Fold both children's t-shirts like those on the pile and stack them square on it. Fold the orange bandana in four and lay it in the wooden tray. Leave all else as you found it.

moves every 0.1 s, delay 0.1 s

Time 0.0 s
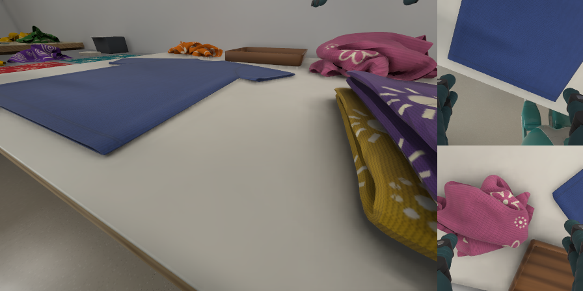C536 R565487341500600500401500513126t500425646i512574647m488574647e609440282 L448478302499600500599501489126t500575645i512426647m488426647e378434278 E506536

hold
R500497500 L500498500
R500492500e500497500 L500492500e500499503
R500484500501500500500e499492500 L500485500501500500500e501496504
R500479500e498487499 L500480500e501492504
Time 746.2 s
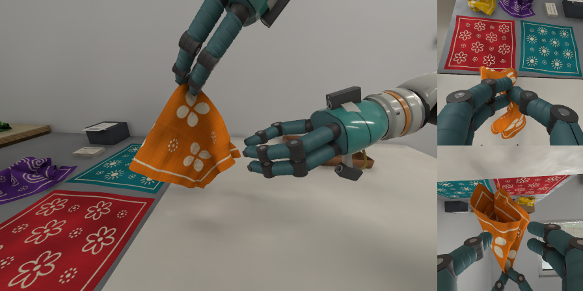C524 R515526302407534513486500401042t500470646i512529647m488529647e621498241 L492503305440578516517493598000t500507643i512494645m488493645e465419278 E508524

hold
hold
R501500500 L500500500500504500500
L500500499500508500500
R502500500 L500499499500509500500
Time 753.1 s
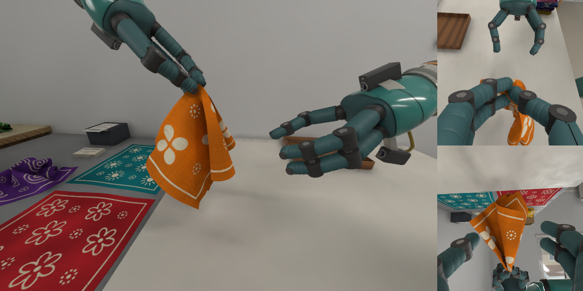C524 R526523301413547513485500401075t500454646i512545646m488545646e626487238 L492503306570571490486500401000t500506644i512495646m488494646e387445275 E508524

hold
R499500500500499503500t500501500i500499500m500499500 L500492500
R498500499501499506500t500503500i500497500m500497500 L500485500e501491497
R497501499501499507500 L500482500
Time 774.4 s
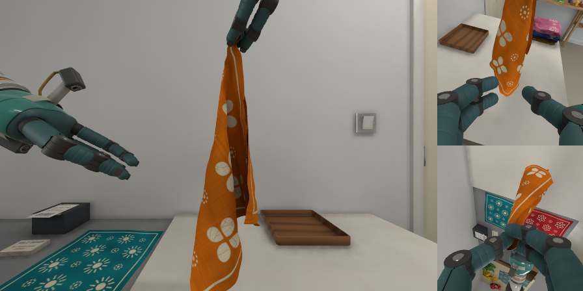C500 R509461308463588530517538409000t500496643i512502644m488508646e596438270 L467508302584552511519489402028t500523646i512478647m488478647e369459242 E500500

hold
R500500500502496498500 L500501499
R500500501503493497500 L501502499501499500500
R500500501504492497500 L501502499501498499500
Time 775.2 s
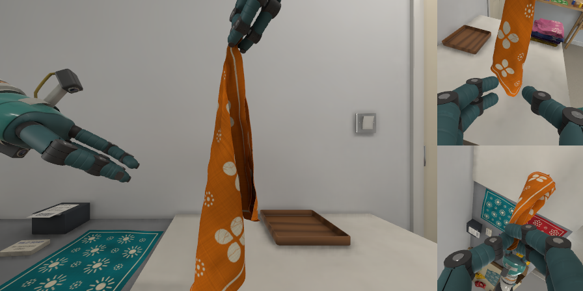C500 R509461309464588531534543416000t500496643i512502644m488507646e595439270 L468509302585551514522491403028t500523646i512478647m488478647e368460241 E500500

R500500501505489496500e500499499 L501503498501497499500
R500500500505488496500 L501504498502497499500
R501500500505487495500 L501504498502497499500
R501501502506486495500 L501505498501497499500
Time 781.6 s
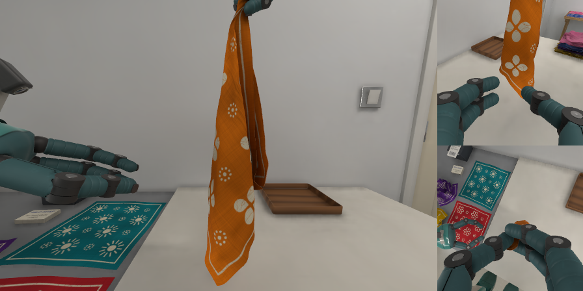C508 R510458311467588534590518541000t500496643i512502644m488507646e593440273 L472517295581538546549500413027t500522646i512479647m488479647e366461237 E500508

R500500500497509504500
R500500500497509503500
R499500500498509503500
R499500500498509503500
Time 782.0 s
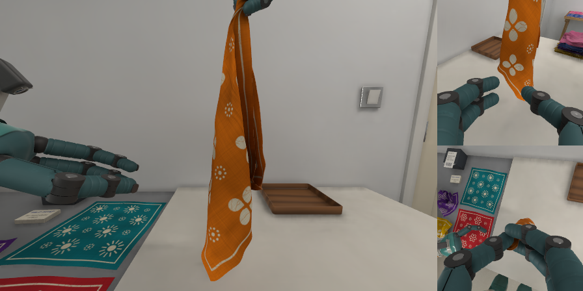C508 R510458311467588535593524528000t500496643i512502644m488507646e593440272 L472517295581538546549500413027t500522646i512479647m488479647e366461237 E500508

R500500500497510504500
R500500500497510504500
R500500500497510504500
R499500501497511504500
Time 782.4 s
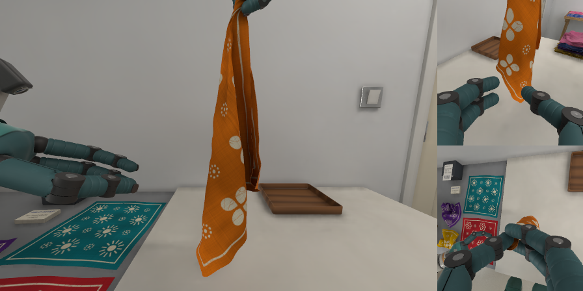C508 R510458312468587536595531510000t500496643i512502644m488507646e594439272 L472517295581538546549500413027t500522646i512479647m488479647e366461237 E500508

R499500501497511504500
R499499500496512504500
R500499500496513504500
R500500500496513505500
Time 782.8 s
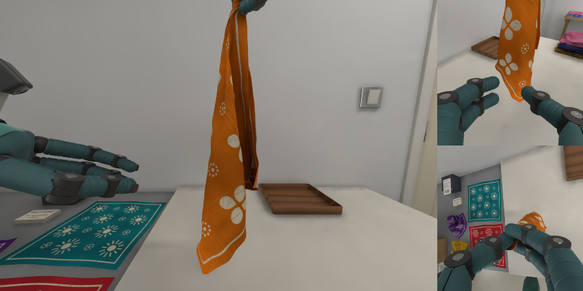C508 R510458312469587537593536493000t500496643i512502644m488507646e593438272 L472517295581538546549500413027t500522646i512479647m488479647e366461237 E500508

R500501500496513505500
R500501501496513505500
R499500501496514505500
R499499500496515505500
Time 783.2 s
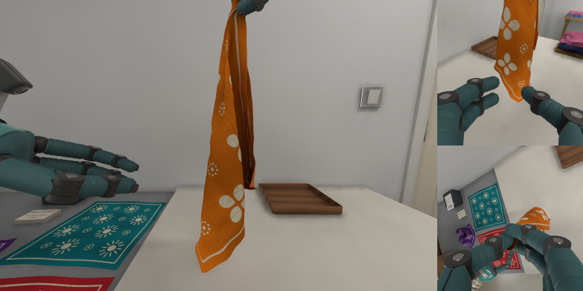C508 R510458312469587538586542473000t500496643i512502644m488507646e593438271 L472517295581538546549500413027t500522646i512479647m488479647e366461237 E500508

R499499500496515505500
R499500500496516505500
R500501500495516506500
R500500500495516506500
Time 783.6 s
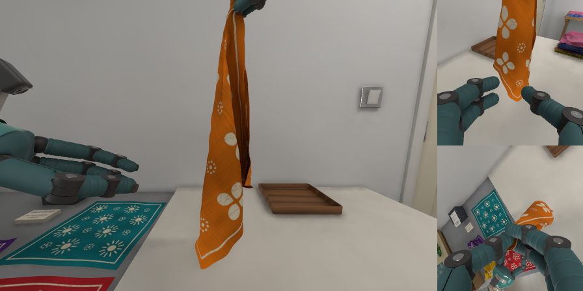C508 R509458312472587540571547448000t500496643i512502644m488507646e592436271 L472517295581538546549500413027t500522646i512479647m488479647e366461237 E500508

R500500501495517506500
R499500501495517506500
R499500500495517506500
R499500500495517506500
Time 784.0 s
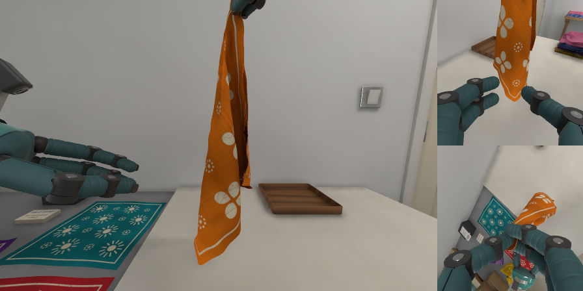C508 R509458312474588540553548430000t500496643i512502644m488507646e591435271 L472517295581538546549500413027t500522646i512479647m488479647e366461237 E500508

R499500501495517506500
R499500501496517507500e499494497
R499500500497517508500
R500500500497518507500
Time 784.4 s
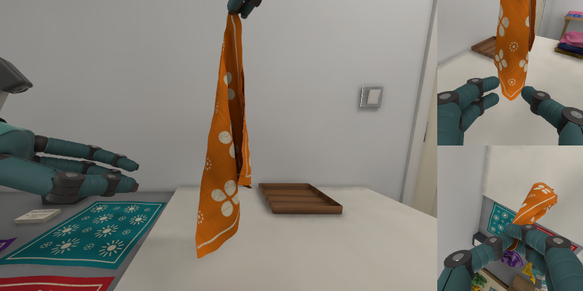C508 R509458313475588541528547416000t500496643i512502644m488507646e590433270 L472517295581538546549500413027t500522646i512479647m488479647e366461237 E500508

R500499500497518507500
R499500500497517507500
R499500501497516507500
R499500501497516507500
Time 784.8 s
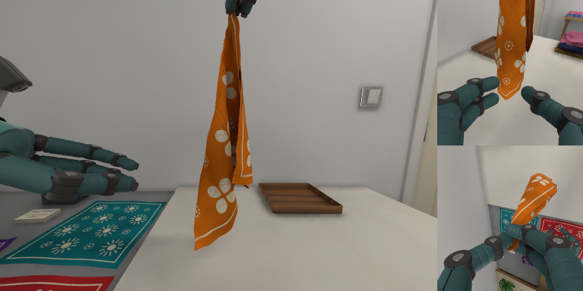C508 R508458313477587543499544410000t500496643i512502644m488507646e590431270 L472517295581538546549500413027t500522646i512479647m488479647e366461237 E500508

R500500500497516507500
R499500500497516507500
R499500501498516506500
R499500501498515506500
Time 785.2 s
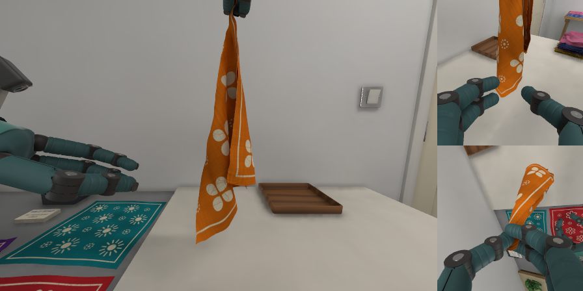C508 R508458313479587545472539412000t500496643i512502644m488507646e589430269 L472517295581538546549500413027t500522646i512479647m488479647e366461237 E500508

R500500500497514506500
R500500500497514506500
R499500500498514506500
R499500500498513505500
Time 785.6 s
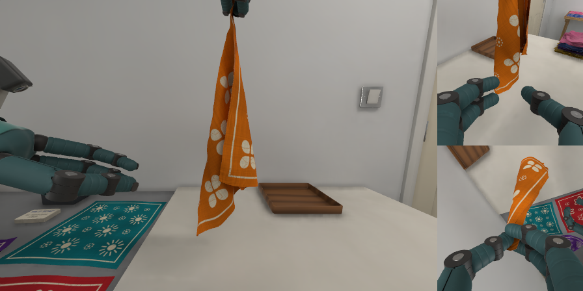C508 R508458313481586546450532419000t500496643i512502644m488507646e588429269 L472517295581538546549500413027t500522646i512479647m488479647e366461237 E500508

R500500500498512505500
R500500501498512505500
R500500501498512505500
R499499500498511505500
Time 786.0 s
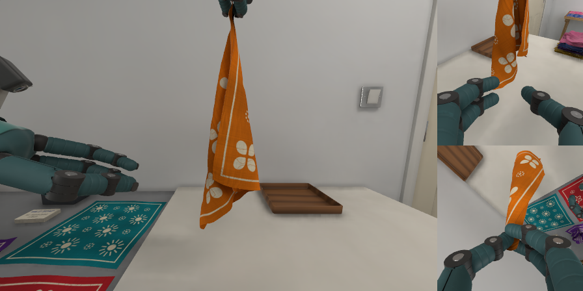C508 R508458314483586547431524431000t500496643i512502644m488507646e587428269 L472517295581538546549500413027t500522646i512479647m488479647e366461237 E500508

R499500500498510504500
R500500500498510504500
R500500500498510504500
R500500500498509504500
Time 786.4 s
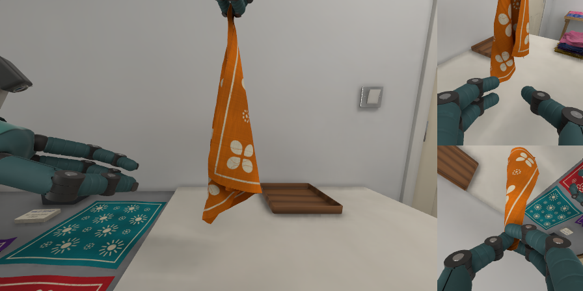C508 R508458314485587547420517442000t500496643i512502644m488507646e586427269 L472517295581538546549500413027t500522646i512479647m488479647e366461237 E500508

R499500500498509504500
R499500500499509504500
R500500500499509503500
R500500501498509503500
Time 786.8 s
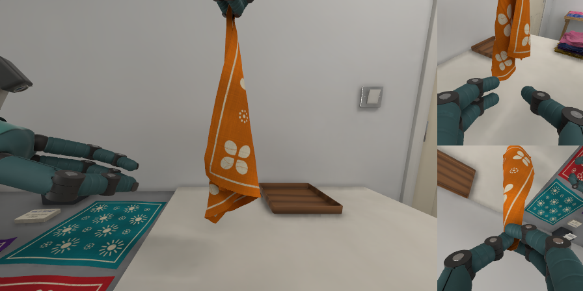C508 R508458314486587547413512452000t500496643i512502644m488507646e586427269 L472517295581538546549500413027t500522646i512479647m488479647e366461237 E500508

R499500501498508503500e499497498
R500500500499504502500
R500499500500501501500
hold
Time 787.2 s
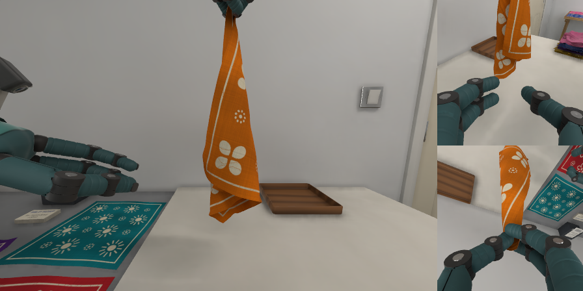C508 R507458314487587547409508460000t500496643i512502644m488507646e585426268 L472517295581538546549500413027t500522646i512479647m488479647e366461237 E500508

hold
R500500500
hold
hold
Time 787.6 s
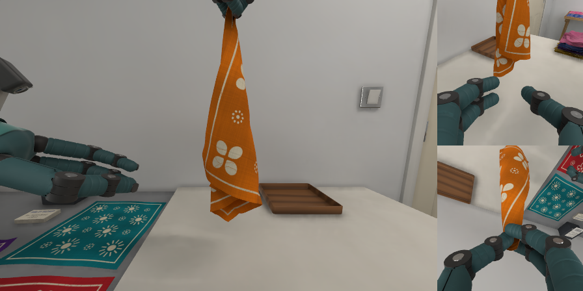C508 R507458314487587547409508460000t500496643i512502644m488507646e585426268 L472517295581538546549500413027t500522646i512479647m488479647e366461237 E500508

hold
hold
hold
hold
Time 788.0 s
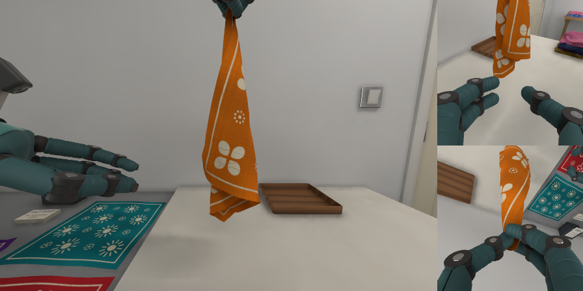C508 R507458314487587547409508460000t500496643i512502644m488507646e585426268 L472517295581538546549500413027t500522646i512479647m488479647e366461237 E500508

hold
hold
hold
hold
L499500500496499498500
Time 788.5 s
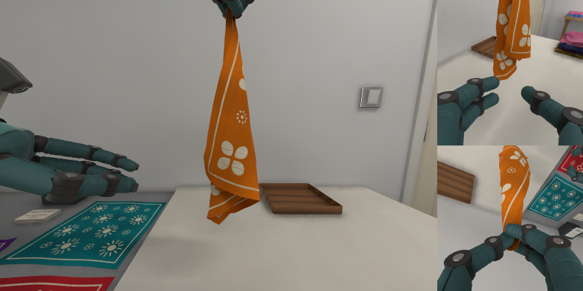C508 R507458314487587547409508460000t500496643i512502644m488507646e585426268 L472517295581538546549500413027t500522646i512479647m488479647e366461237 E500508

L499499501493498496500
L499499502492497496500
L499499501492497496500
L499499501492498496500
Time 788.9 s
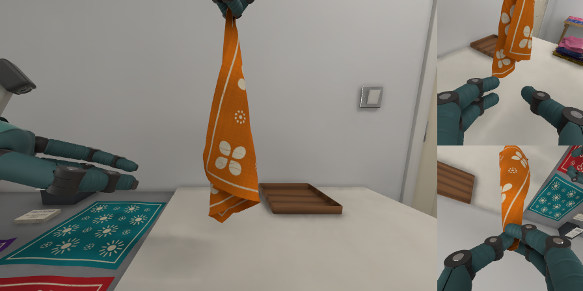C508 R507458314487587547409508460000t500496643i512502644m488507646e585426268 L472517295581538545551491415027t500522646i512479647m488479647e366461236 E500508

L498500502491498496500
L499499502491497495500
L499499501491497495500
L499499501490497495500
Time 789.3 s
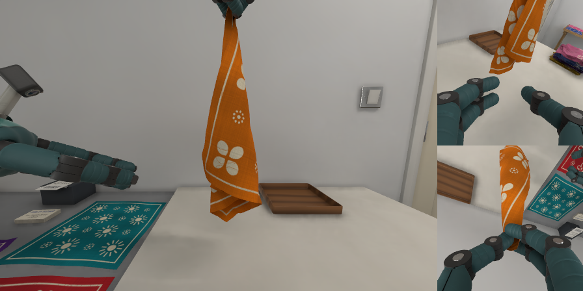C508 R507458314487587547409508460000t500496643i512502644m488507646e585426268 L471517296582539542554474420027t500522646i512479647m488479647e365463235 E500508

L499499502490496495500
L500499502490496495500
L500499502489497494500
L500499502489497494500
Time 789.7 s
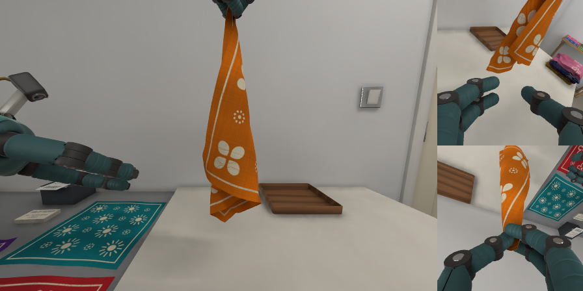C508 R507458314487587547409508460000t500496643i512502644m488507646e585426268 L471516297582539541555460427027t500522646i512479647m488479647e365463235 E500508

L499500502488496494500
L499499502488496494500
L500499502487496494500
L500499502486496493500
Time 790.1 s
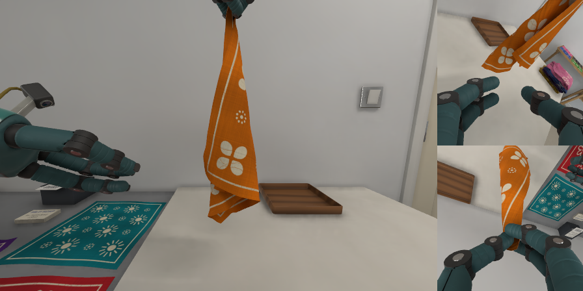C508 R507458314487587547409508460000t500496643i512502644m488507646e585426268 L471516298584539537554440441027t500522646i512479647m488479647e365464236 E500508

L500500503486495493500
L500500503486495493500
L500499503486496493500e501499503
L500499503485496493500
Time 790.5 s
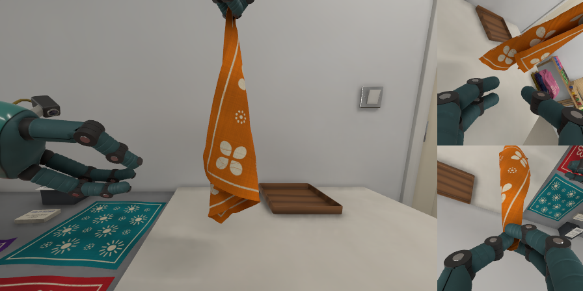C508 R507458314487587547409508460000t500496643i512502644m488507646e585426268 L471515299585539535551426457027t500522646i512479647m488479647e365465236 E500508

L500499503484496494500
L500499503483496494500
L501498504483496494500
L502499504482496494500
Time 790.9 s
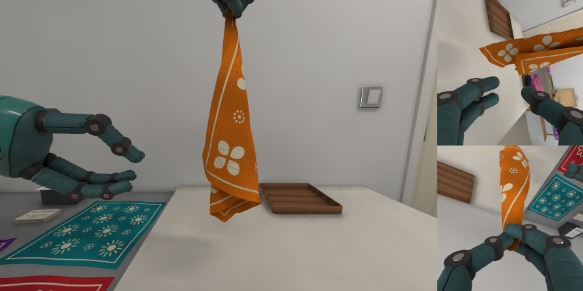C508 R507458314487587547409508460000t500496643i512502644m488507646e585426268 L471515300587539530545412484027t500522646i512479647m488479647e366463239 E500508

L502499504482496494500
L502499504482496495500
L502499504482496495500
L503499504483496494500e505495509
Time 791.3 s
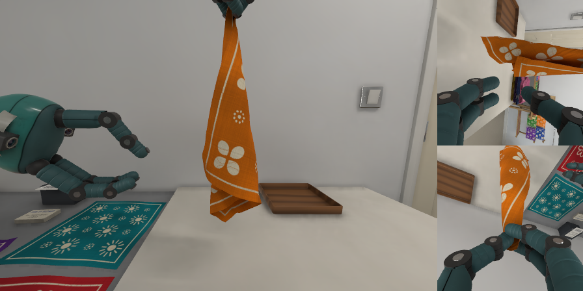C508 R507458314487587547409508460000t500496643i512502644m488507646e585426268 L472514301589539524539408508027t500522646i512479647m488479647e368462242 E500508

L504499504483496494500
L503499505483496494500
L503500504482496495500
L503500504482496495500
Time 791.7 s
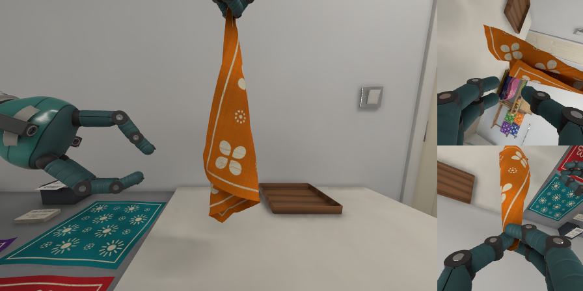C508 R507458314487587547409508460000t500496643i512502644m488507646e585426268 L473514303591538519530411535027t500522646i512479647m488479647e370461246 E500508

L504499504484496495500
L504500504484496496500
L504500504483496497500i500499500
L504500504484496498500
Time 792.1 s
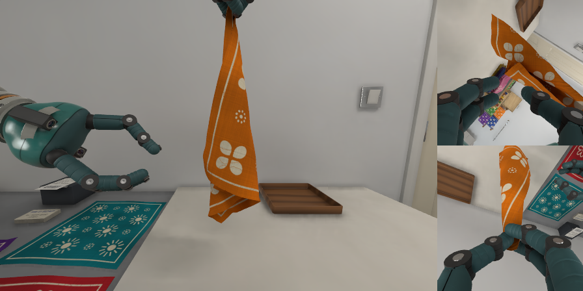C508 R507458314487587547409508460000t500496643i512502644m488507646e585426268 L475513305592536514521424562027t500522646i512479647m488479647e373460250 E500508

L504500504485497498500
L505500504485497498500
L505501504485497498500t500501500m500499500
L505501504486496499500
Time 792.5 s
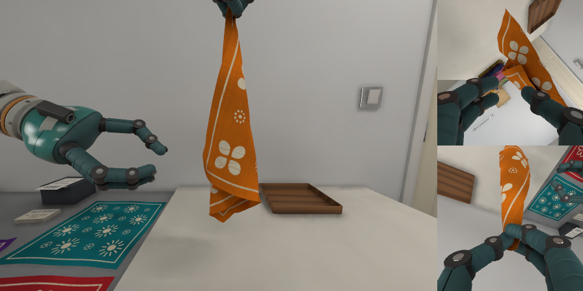C508 R507458314487587547409508460000t500496643i512502644m488507646e585426268 L477514306592537510516439577027t500522646i512478647m488479647e375459253 E500508

L505500503487497499500
L505500503487497498500e508494509
L505501503487497498500t500501500i500499500e508495509
L505501504488497499500
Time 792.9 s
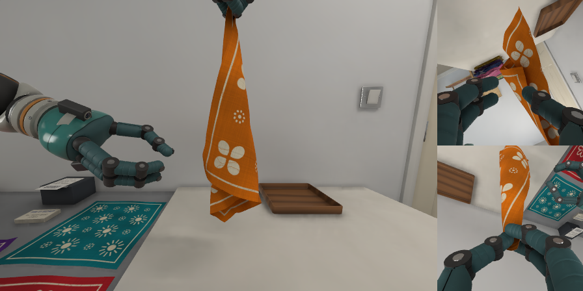C508 R507458314487587547409508460000t500496643i512502644m488507646e585426268 L480514308593537506511459591028t500523646i512478647m488478647e379456258 E500508

L505500504489497499500
L505500502489498499500
L504501502490498499500m500499500
L505501503490497498500
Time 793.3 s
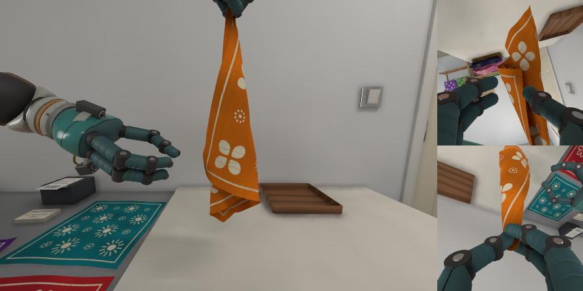C508 R507458314487587547409508460000t500496643i512502644m488507646e585426268 L482514309593537503507473596029t500524646i512477647m488478647e381456260 E500508

L505501503490497498500
L504501503491498499500
L504500503491498499500
L505500502491498499500
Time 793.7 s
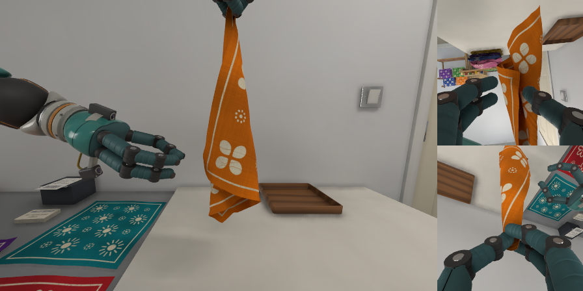C508 R507458314487587547409508460000t500496643i512502644m488507646e585426268 L484514310594535501503488599030t500524646i512477647m488477647e383456263 E500508

L504501502492498499500
L502501501495499499500
hold
L500500500
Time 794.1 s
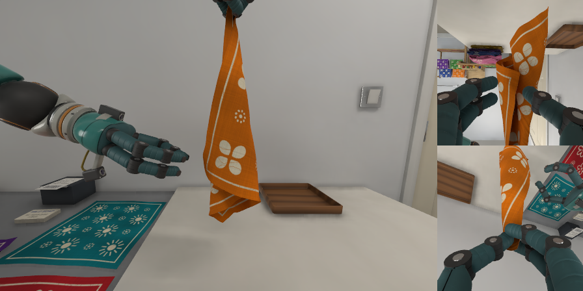C508 R507458314487587547409508460000t500496643i512502644m488507646e585426268 L485514311594534499501500600030t500524646i512477647m488477647e385456265 E500508

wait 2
L502501501t500501500i500499500m500499500
L505502502t500500499i500499500m500500499
L507503502t500501500m500499500
L509503502
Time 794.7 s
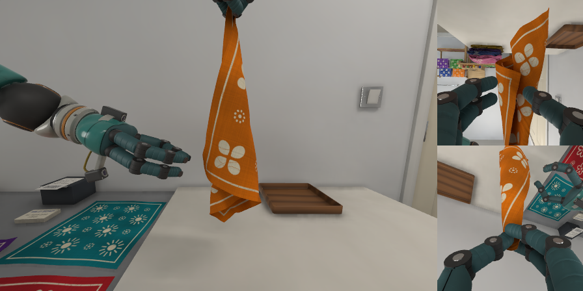C508 R507458314487587547409508460000t500496643i512502644m488507646e585426268 L486515311594534499501500600031t500524646i512477647m488477647e386457266 E500508

L510502503t500502500i500499500m500498500
L511502502
L512503501t500501500
L513504501
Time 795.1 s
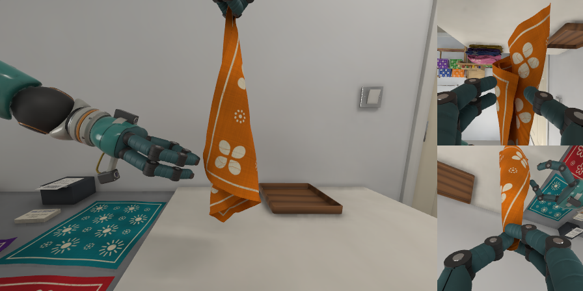C508 R507458314487587547409508460000t500496643i512502644m488507646e585426268 L491516312594534499501500600033t500526645i512476647m488475647e388458269 E500508

L512503500
L511502500t500499500m500501500
L509501499
L508501499
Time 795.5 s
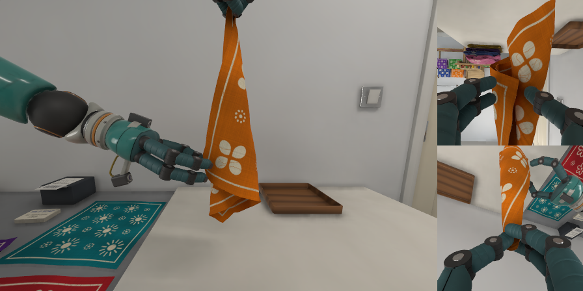C508 R507458314487587547409508460000t500496643i512502644m488507646e585426268 L496517312594534499501500600034t500526645i512476647m488475647e391460271 E500508

L505501500e505497503
L502500500e504496502
Le501498500
hold
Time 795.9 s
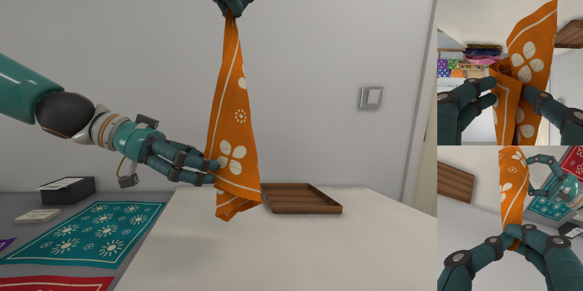C508 R507458314487587547409508460000t500496643i512502644m488507646e585426268 L498517312594534499501500600033t500525645i512476647m488476647e393459272 E500508

L500500500
hold
hold
hold
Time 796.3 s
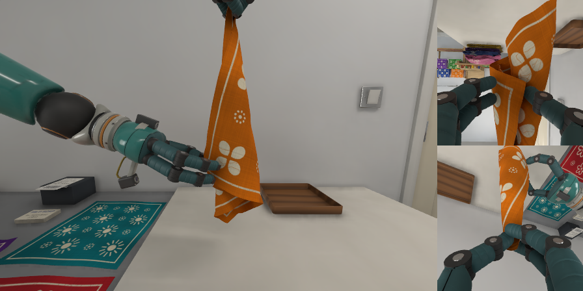C508 R507458314487587547409508460000t500496643i512502644m488507646e585426268 L498518312594534499501500600033t500525645i512476647m488476647e393459273 E500508

hold
hold
hold
hold
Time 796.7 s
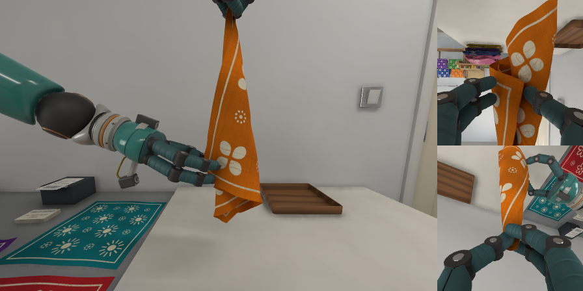C508 R507458314487587547409508460000t500496643i512502644m488507646e585426268 L498518312594534499501500600033t500525645i512476647m488476647e393459273 E500508

L502500500t500499500i500501500m500501500
L503501500m500501500
L503501500t500495499i500504499m500503499
Lt500498500i500502500m500502500
Lt500495499i500505499m500504499
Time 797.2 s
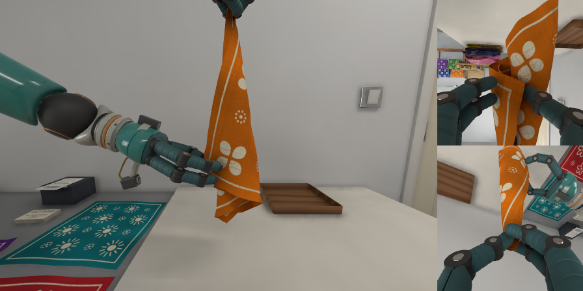C508 R507458314487587547409508460000t500496643i512502644m488507646e585426268 L499518312594534499501500600030t500524645i512477647m488477646e393460273 E500508

Lt500490497i500509498m500508498
Lt500485494i500513496m500512496
Lt500486495m500511497
L500500499i500508498m500509498
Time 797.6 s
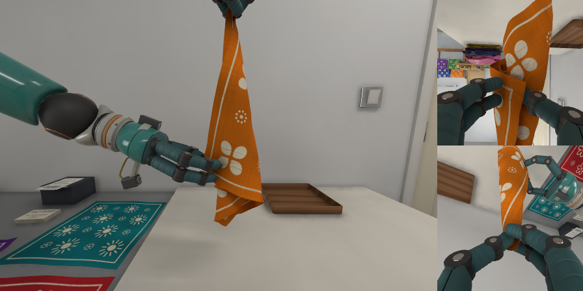C508 R507458314487587547409508460000t500496643i512502644m488507646e585426268 L499518312594534499501500600012t500514642i512485645m488484644e393460273 E500508

Lt500495499i500505499m500506499
L500500498t500496500i500505500m500505500
Lt500498501i500503500m500503500
Lt500500501i500502500m500501501
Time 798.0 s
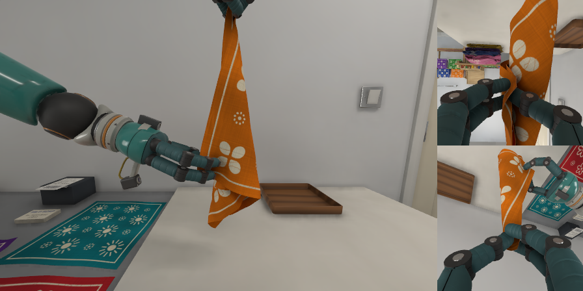C508 R507458314487587547409508460000t500496643i512502644m488507646e585426268 L499518311594534499501500600000t500505640i512492643m488493643e393460273 E500508

Lt500501502i500500501m500500501
Lt500503502i500499501m500498501
Lt500504502m500498501
Lt500503502i500499501m500498501
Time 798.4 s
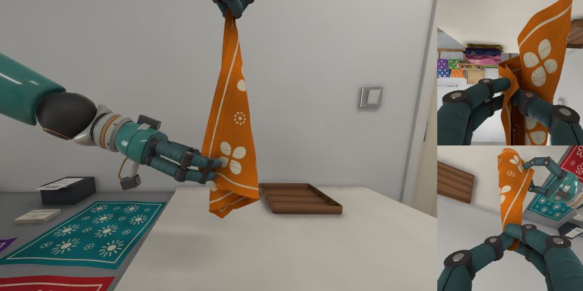C508 R507458314487587547409508460000t500496643i512502644m488507646e585426268 L499518311594534499501500600000t500507642i512492645m488492644e393460273 E500508

Lm500498501
Lt500502501i500498501m500498501
Lt500502501
Lm500499501
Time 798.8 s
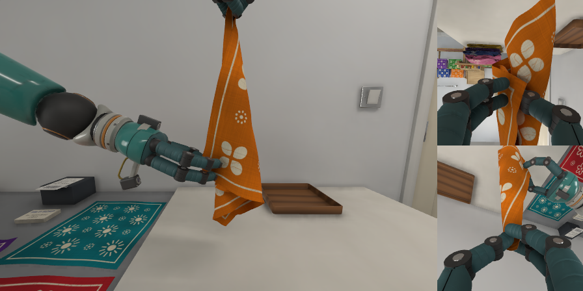C508 R507458314487587547409508460000t500496643i512502644m488507646e585426268 L499518311594534499501500600002t500510644i512491646m488490645e393460273 E500508

Lm500499501
hold
hold
Li500499501
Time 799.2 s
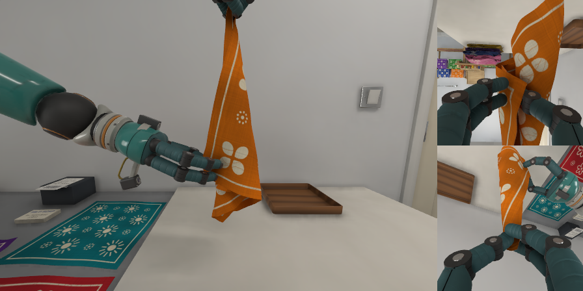C508 R507458314487587547409508460000t500496643i512502644m488507646e585426268 L499518311594534499501500600005t500511645i512490646m488489646e393460273 E500508

hold
Lt500501501
hold
hold
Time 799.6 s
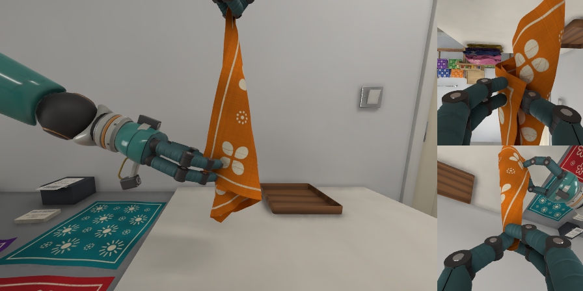C508 R507458314487587547409508460000t500496643i512502644m488507646e585426268 L499518311594534499501500600005t500511645i512489647m488489646e393460273 E500508

Li500501500
hold
Lt500499500
Lm500501500
